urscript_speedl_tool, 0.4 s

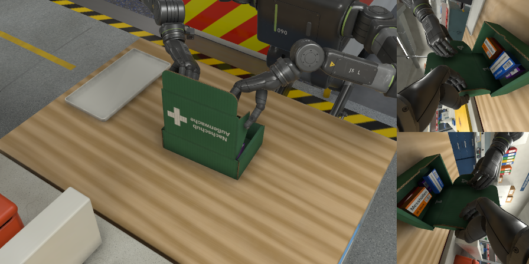R -62 771 909, -37 74 -56, 79 -7 -61, 31, tips 14 20 125, 21 67 125, 4 67 125, -13 67 122, -27 69 109. L 101 774 814, -29 74 -60, 92 6 -38, 16, tips 14 -29 124, 21 -60 125, 4 -60 125, -12 -68 121, -27 -75 109. Base. Camera 953, 0 71 71, 100 0 0

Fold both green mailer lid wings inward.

speedl(in_tool([0.014, -0.019, -0.010, -0.04, 0.01, -0.05]), a=5) # right
rq_move(196) # right
set_thumb([0.001, 0.006, -0.003]) # right
set_index([-0.001, -0.014, -0.001]) # right
set_middle([0.000, -0.010, 0.000]) # right
set_ring([0.000, -0.012, -0.001]) # right
set_little([0.000, -0.014, 0.000]) # right
speedl(in_tool([0.012, 0.006, -0.014, 0.07, 0.00, 0.05]), a=5) # left
rq_move(216) # left
set_thumb([0.000, 0.006, -0.002]) # left
set_index([0.000, 0.014, 0.000]) # left
set_middle([0.000, 0.012, 0.000]) # left
set_ring([0.000, 0.011, 0.000]) # left
set_little([0.000, 0.014, 0.000]) # left
set_base([0.000, 0.000, 0.000])
